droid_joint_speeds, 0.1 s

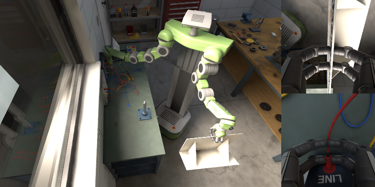R joints 72 47 8 42 142 117 24, 275 -763 45, 3 -2 -100, 71 71 1, 0, tips 19 -7 130, 18 6 131, -18 11 128, -18 -10 128. L joints 46 -19 90 45 113 156 -67, 365 491 147, 0 1 -100, 70 72 1, 0, tips 18 13 129, 18 -2 128, -18 -2 129, -18 13 129. Torso joints 670. Base. Camera 1071 376 1250, -48 -41 -78, -64 77 -1

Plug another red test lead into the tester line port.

[-0.03, 0.20, -0.14, -0.18, 0.08, -0.17, 0.11, 1.00, 0.000, 0.000, 0.000, 0.000, 0.000, 0.000, 0.000, 0.000, 0.000, 0.000, 0.000, 0.000, -0.01, 0.01, -0.01, 0.00, -0.01, 0.00, 0.01, 1.00, 0.000, 0.000, 0.000, 0.000, 0.000, 0.000, 0.000, 0.000, 0.000, 0.000, 0.000, 0.000, 0.000, -0.002, 0.001, -0.01]
